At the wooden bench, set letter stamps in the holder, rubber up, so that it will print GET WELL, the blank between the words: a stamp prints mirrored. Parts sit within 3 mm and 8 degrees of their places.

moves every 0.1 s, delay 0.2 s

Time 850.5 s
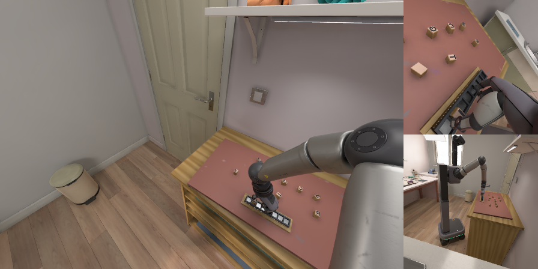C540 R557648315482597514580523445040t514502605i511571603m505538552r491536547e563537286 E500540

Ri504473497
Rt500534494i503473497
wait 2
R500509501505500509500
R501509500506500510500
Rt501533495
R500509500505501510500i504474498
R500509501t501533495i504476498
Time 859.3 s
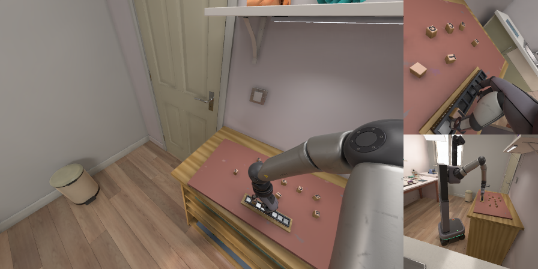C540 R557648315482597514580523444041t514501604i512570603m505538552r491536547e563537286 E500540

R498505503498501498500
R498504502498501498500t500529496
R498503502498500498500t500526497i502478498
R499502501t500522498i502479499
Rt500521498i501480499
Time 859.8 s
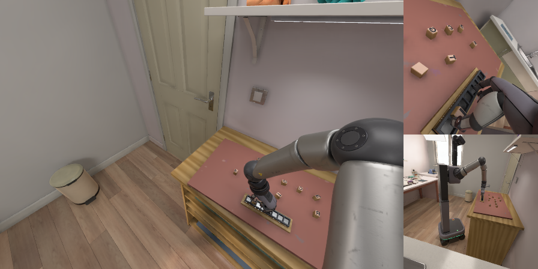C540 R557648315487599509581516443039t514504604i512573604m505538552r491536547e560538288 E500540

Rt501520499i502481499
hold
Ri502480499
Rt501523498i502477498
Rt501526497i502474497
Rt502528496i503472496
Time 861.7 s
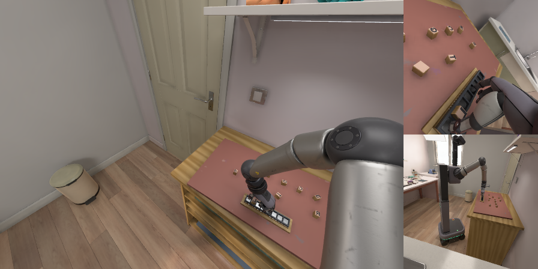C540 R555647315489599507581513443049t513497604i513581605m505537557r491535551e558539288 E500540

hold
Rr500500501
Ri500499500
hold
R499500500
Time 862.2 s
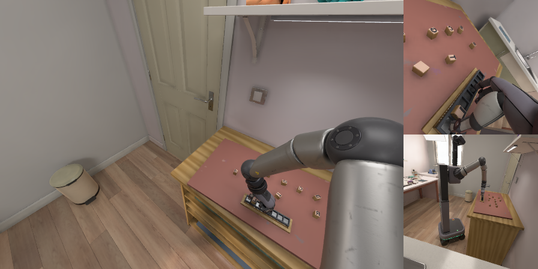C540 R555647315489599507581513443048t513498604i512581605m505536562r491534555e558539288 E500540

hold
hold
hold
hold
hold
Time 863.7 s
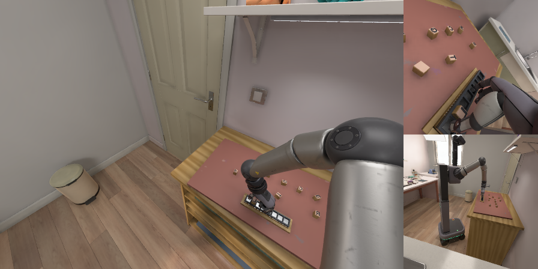C540 R555647315489599507581513443048t513498604i512581605m505536562r491534556e558539288 E500540

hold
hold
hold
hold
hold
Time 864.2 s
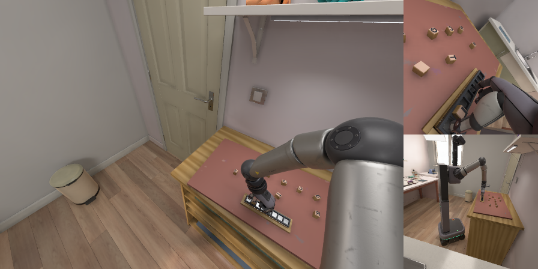C540 R555647315489599507581513443048t513498604i512581605m505536562r491534556e558539288 E500540

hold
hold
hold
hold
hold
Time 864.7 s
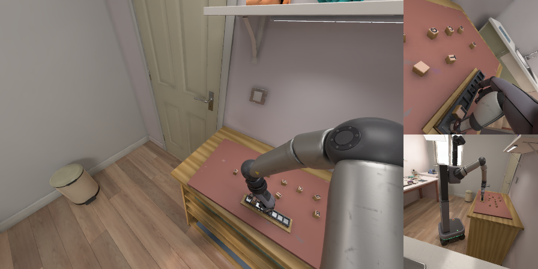C540 R555647315489599507581513443048t513498604i512581605m505536562r491534556e558539288 E500540

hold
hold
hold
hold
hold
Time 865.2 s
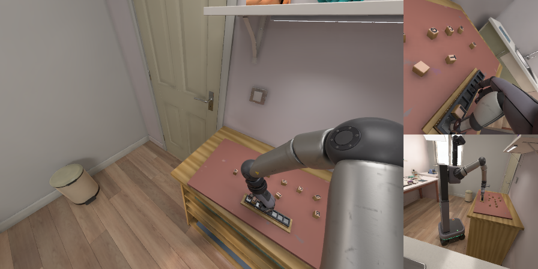C540 R555647315489599507581513443048t513498604i512581605m505536562r491534556e558539288 E500540

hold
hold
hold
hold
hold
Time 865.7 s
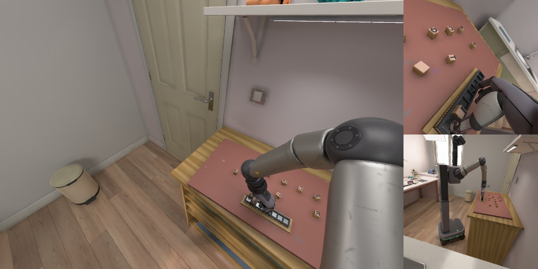C540 R555647315489599507581513443048t513498604i512581605m505536562r491534556e558539288 E500540

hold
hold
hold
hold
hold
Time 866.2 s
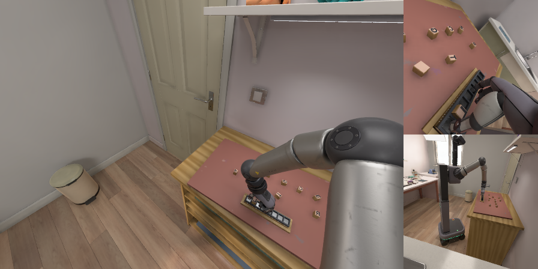C540 R555647315489599507581513443048t513498604i512581605m505536562r491534556e558539288 E500540

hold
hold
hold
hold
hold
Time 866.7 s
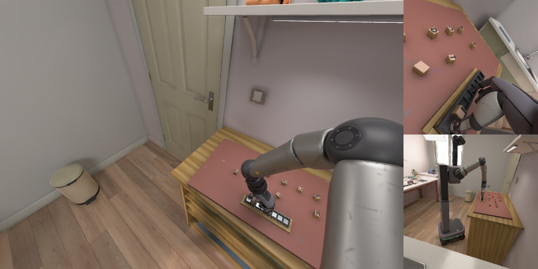C540 R555647315489599507581513443048t513498604i512581605m505536562r491534556e558539288 E500540

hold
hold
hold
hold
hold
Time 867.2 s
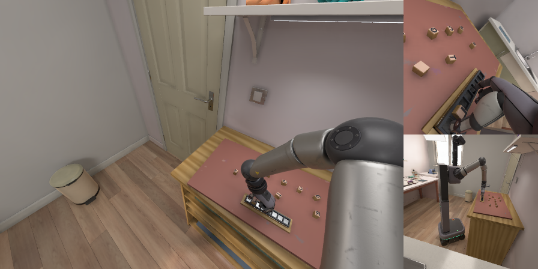C540 R555647315489599507581513443048t513498604i512581605m505536562r491534556e558539288 E500540

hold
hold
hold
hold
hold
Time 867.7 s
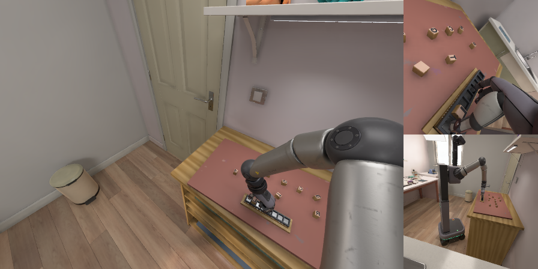C540 R555647315489599507581513443048t513498604i512581605m505536562r491534556e558539288 E500540

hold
R499499500498500496500t499503500i500498500
R498497500496500493500t500511500i501489500
R497497501495500492500t499513500i500488500
R496496501494500492500t500512500i500488500
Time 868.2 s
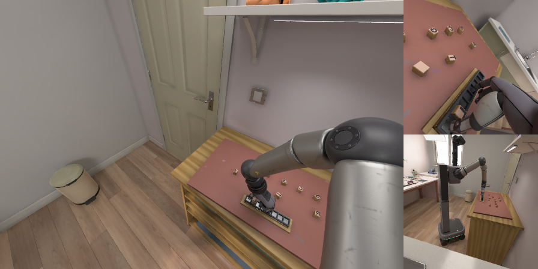C540 R556647315490599507581512443047t513499604i512580605m505536562r491534556e557539289 E500540

R495497503495500495500t500503500i500497500
R495498503495500499500t501506500i501494500m500500498r500500498
R495499503496499502500t501504500i501496500
R497499503497498503500t501510500i501491500m500500497r500500497
R497499503497496504500t501511499i501490499m500500497
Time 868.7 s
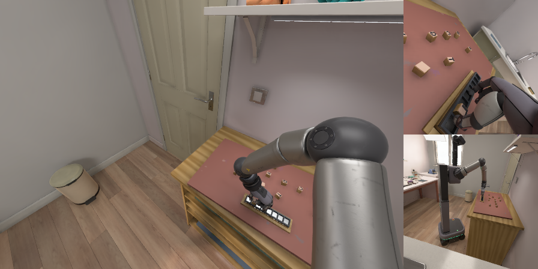C540 R555646316499600499582500443032t512509604i513570605m505536562r491534555e553541292 E500540

R497500502497495504500t501512499i501489499r500500498
R497500502497494505500t501513498i501489498m500500497r500500498
R498500502497493505500t500513498i500490498r500500498
R498500502497492505500t500514497i500491498m500500498r500500498
R499500502497491505500t501514497i501492498m500501498r500501498
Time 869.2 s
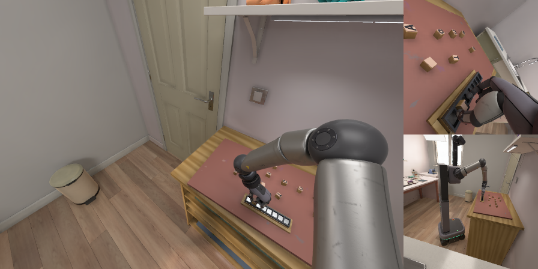C540 R553646317493600494585502447015t513519604i514556604m505536558r491534552e555542292 E500540

R499500502497490506500t501515496i501492498r500501498
R499499502497489506500t502514496i501492498m500501498r500501498
R499499502498488507500
R498500502498488506500t500510497i501493498m500500498r500501499
R498501502499491505500t499506499i500496499r500501499
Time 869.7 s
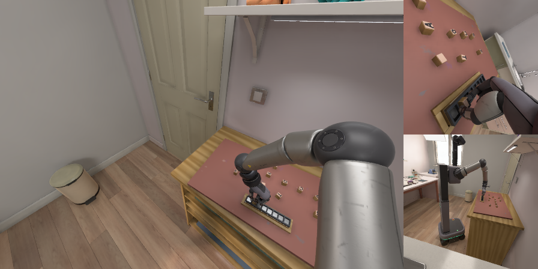C540 R552646318487598488591507459005t513526603i514550603m505537554r491535549e557543292 E500540

Rt498503500i500498500
Rt498502500i500499500m500500501
R499501500t498501500i500501501m500500502r500500501
Rt499500500m500500503r500499503
Ri500501500m500500504
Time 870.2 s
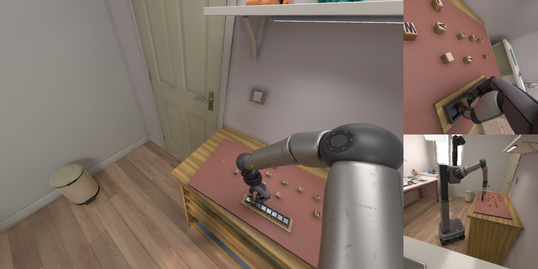C540 R552646319482597484594512469007t513525604i513552604m505537553r491536547e559543291 E500540

Rt501502500i500499500m500499504r500499503
Ri500499500r500499503
Rt500499500i500502501m500500503
Rt500501500i500501500r500500502
Rt500508498i501493498
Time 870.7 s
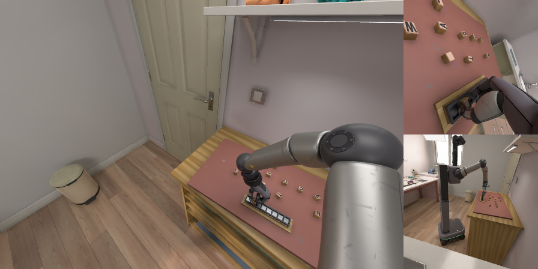C540 R552647319482597484594513469008t513525605i513553605m505536558r491535551e560543291 E500540

hold
hold
Rt500508498i501494499
Rt500509497i501493498m500500499r500500499
Rt500510497i501492498
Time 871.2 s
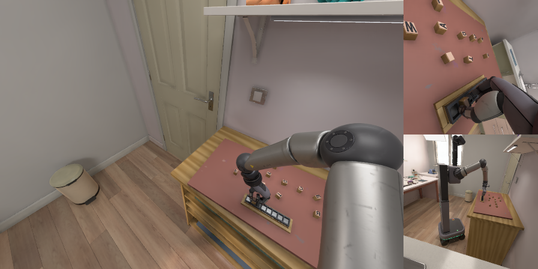C540 R552647319482597485594512469006t513526604i513552605m505537560r491535553e560543291 E500540

Rt500512497i501490497
Rt500513496i502489496
Ri502488496
Rt500515495i502487495m500500499r500500499
Rt500516495i503486495
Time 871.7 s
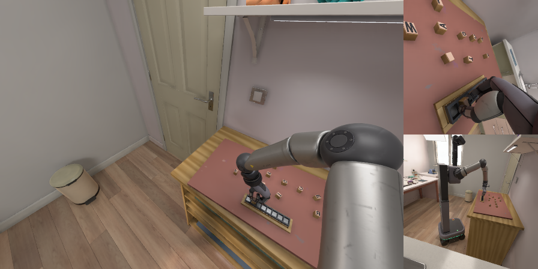C540 R552647319482597485594512469005t514526604i513552605m505537559r491535552e560543291 E500540

Rt500517494i503485494
Rt500518494i503484494
Rt500519493i503482493m500500499
hold
Rt500520492i503480492r500500499
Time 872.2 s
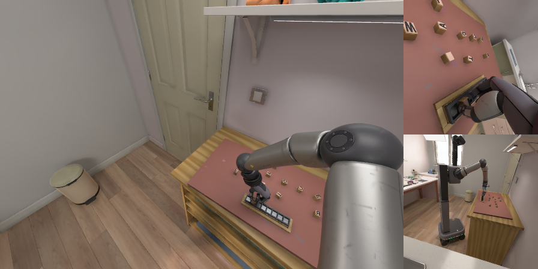C540 R552647319482597485594512469005t514527604i514552605m505537558r491534551e560543291 E500540

Rt499521492i502478491
Rt498523491i500477490
R499502502500499500500t498524490i498477489m500500499
Rt502526489i504476489
Rt503526488i505474487r500501499
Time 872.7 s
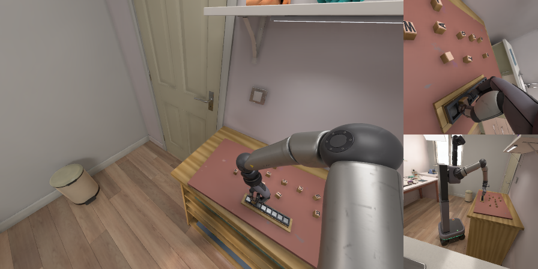C540 R552647319482597485594512469004t514527604i513551605m505537557r491534550e559543291 E500540

Rt502527488
Rt501528487i505473486m500500499
Ri506472485
Rt501529486i506471484
Rt501530485i506470483r500500499
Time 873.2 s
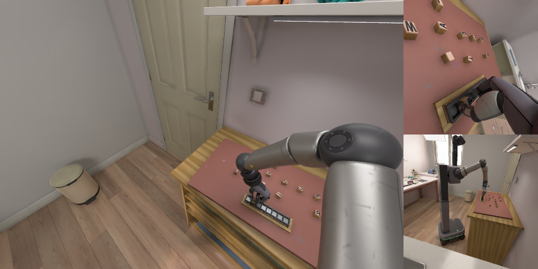C540 R552647319483597484594512469004t515528604i513552605m506537556r491535549e559543291 E500540

Rt501531484i506469482
hold
Rt501533483i506467481m500500499
Rt501533482i507466480
Rt501534481i507466479
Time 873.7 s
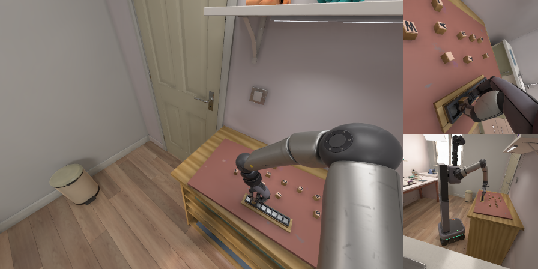C540 R552647319483597484594512469004t515528604i513552605m506537555r491535549e559543291 E500540

Rt501535481i507465478m500501499r500500499
Rt502535480i508464477
Rt502536479i508463476
Rt502537478i508462475m500500499r500501499
hold
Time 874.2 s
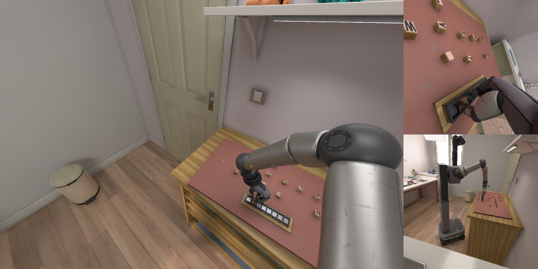C540 R552647319483597484594512469004t515529604i513552605m506538554r491535548e559543291 E500540

hold
hold
Rt501535479i508462474
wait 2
Rt500535479
hold
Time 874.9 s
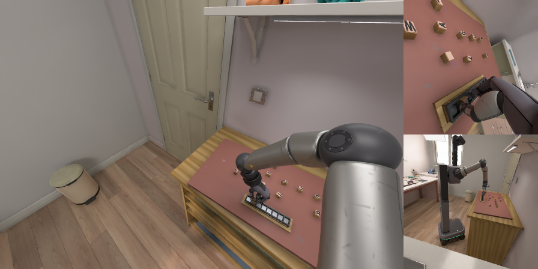C540 R552646319483597484594512469003t515529604i513552605m506538553r491536547e559543291 E500540

hold
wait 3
Rt500537478
hold
Rt500538477i507463475
hold
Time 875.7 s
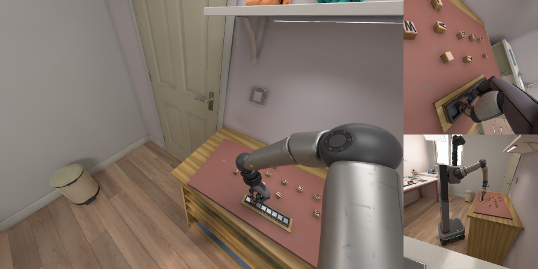C540 R552646319483597484594512469003t514528604i513550604m506538553r491536547e559543291 E500540

Rr500497505
Rr500499508
Rr499499508
Ri507463474r499501509
Rr499502509
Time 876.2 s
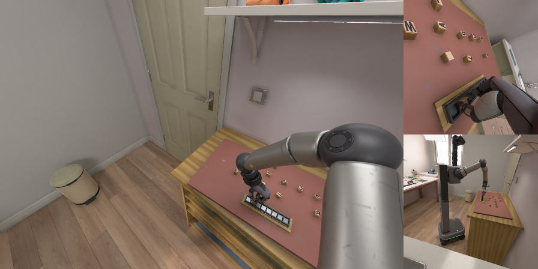C540 R552646319482597484594512469003t514528604i513550604m506538553r491534551e560543291 E500540

Rr499502509
Rr500504509
Rt501539476r500505509
Rr500506509
Rr500507509
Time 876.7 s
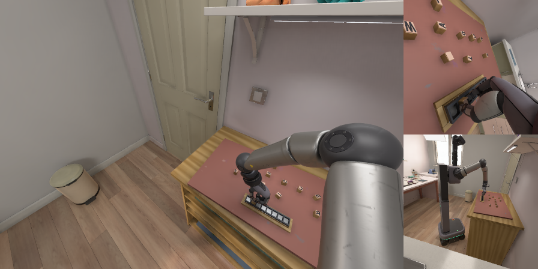C540 R552646319482597484594512469003t514528604i513550604m506538553r490537565e559543291 E500540

Rr500508509
Rr500509508
hold
hold
hold
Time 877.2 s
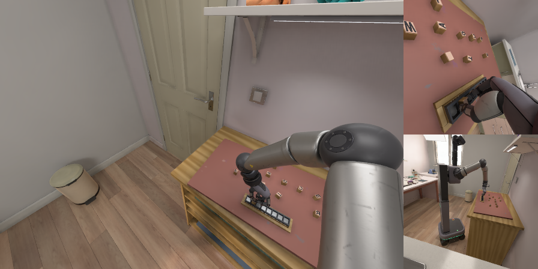C540 R552646319482597484594512469003t514528604i513550604m506538553r490547579e559543291 E500540

hold
Rr499505505
Rr500493502
Rr500502505
Rr500509505
